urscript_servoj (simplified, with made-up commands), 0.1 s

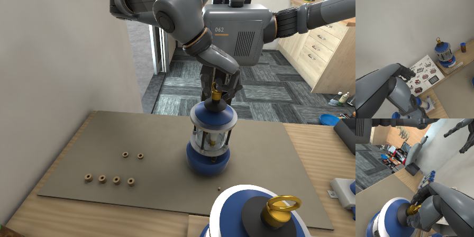R joints 99 71 -76 97 137 -71 -47, 549 -108 303, 0 0 -100, -5 100 0, 28, tips 16 24 123, 26 69 125, 6 69 125, -13 40 66. L joints 103 75 -52 83 -92 99 -148, 541 199 500, -1 0 -100, -100 0 1, 96, tips 17 13 122, 29 -106 123, 6 -107 125, -18 -107 121. Torso joints 652. Base. Camera 952 -176 562, -75 -7 -66, -8 100 -2
right: servoj([1.7354, 1.2307, -1.3332, 1.6854, 2.3859, -1.2457, -0.8209])
right: rq_move(181)
right: set_thumb([0.016, 0.024, 0.123])
right: set_index([0.026, 0.069, 0.125])
right: set_middle([0.006, 0.069, 0.125])
right: set_ring([-0.013, 0.040, 0.066])
left: servoj([1.7905, 1.3125, -0.9039, 1.4542, -1.6107, 1.7359, -2.5830])
left: rq_move(0)
left: set_thumb([0.017, 0.013, 0.122])
left: set_index([0.029, -0.106, 0.123])
left: set_middle([0.006, -0.107, 0.125])
left: set_ring([-0.018, -0.107, 0.121])
set_torso([0.652])
set_base([0.000, 0.000, 0.0000])

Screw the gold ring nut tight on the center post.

right: servoj([1.6924, 1.0604, -1.2520, 1.4581, 2.4441, -1.5479, -1.1906])
right: rq_move(202)
right: set_thumb([0.017, 0.032, 0.122])
right: set_index([0.026, 0.065, 0.124])
right: set_middle([0.006, 0.065, 0.124])
right: set_ring([-0.013, 0.040, 0.065])
left: servoj([1.7887, 1.3141, -0.9037, 1.4553, -1.6096, 1.7350, -2.5831])
